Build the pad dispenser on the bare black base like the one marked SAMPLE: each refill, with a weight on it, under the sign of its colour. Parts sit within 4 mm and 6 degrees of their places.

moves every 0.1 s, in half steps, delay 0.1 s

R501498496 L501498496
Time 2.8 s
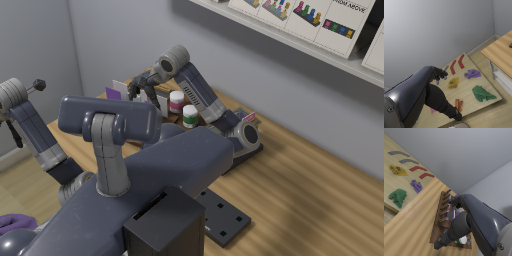C541 R469747558500600500425500566096t515488623i521606624m504606625r487607622l472604602e541747518 L375739513500600500575500434096t515512623i521394624m504394625r487393622l472396602e436742460

B503501501
B511502505
B523505510
B534507515
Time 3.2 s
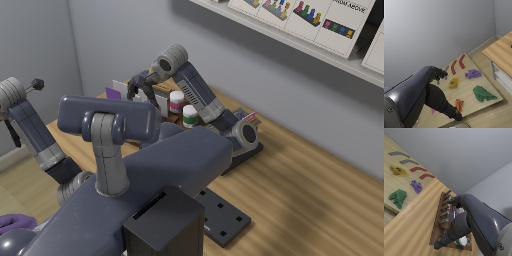C541 R466746559500600500424500565096t515488623i521606624m504606625r487607622l472604602e538747519 L373738512499600500576500435096t515512623i521394624m504394625r487393622l472396602e434742461

B543510519
B549511522
L496502499 B552512523
B553512523
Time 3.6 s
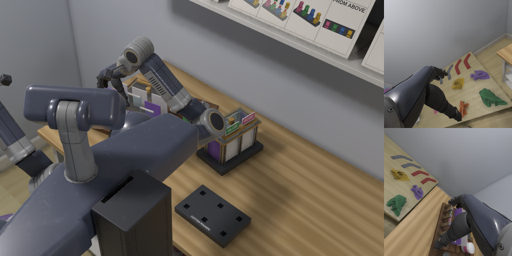C541 R438747569500600500420500560096t515488623i521606624m504606625r487607622l472604602e517747531 L348739516500600500580500439096t515512623i521394624m504394625r487393622l472396602e415742467

B552512523
B548511521
B541509519
B533507515
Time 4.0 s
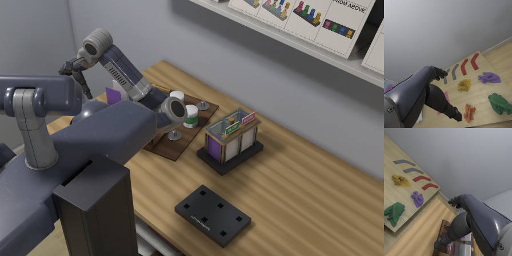C541 R408747577500600500416501555096t515488623i521606624m504606625r487607622l472604602e488747545 L322739519500600500583500445096t515512623i521394624m504394625r487393622l472396602e392742474

B523505510
B512503505
hold
hold
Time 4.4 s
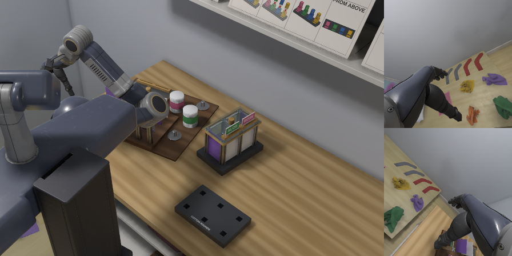C541 R396747579500600500415501553096t515488623i521606624m504606625r487607622l472604602e474747550 L311739519500600500585500447096t515512623i521394624m504394625r487393622l472396602e380742476

hold
hold
hold
hold
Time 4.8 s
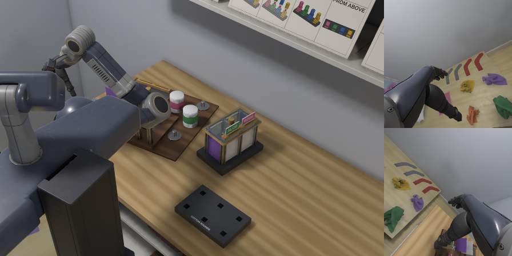C541 R397747579500600500415500553096t515488623i521606624m504606625r487607622l472604602e474747550 L312739518500600500585500447096t515512623i521394624m504394625r487393622l472396602e380742476

hold
hold
hold
hold
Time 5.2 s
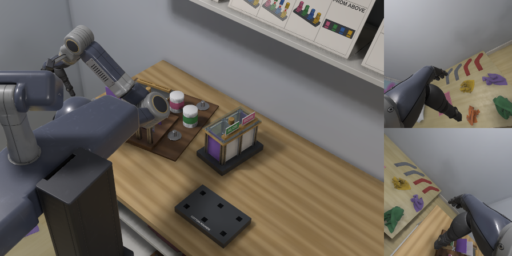C541 R397747579500600500415500553096t515488623i521606624m504606625r487607622l472604602e474747551 L312739518500600500585500447096t515512623i521394624m504394625r487393622l472396602e380742476

Rm500498500
Ri498500500m500481499r500489501l500498501
Ri496500500m500456485r500458494l502476507
Ri495500500m502445462r502437467l506446496
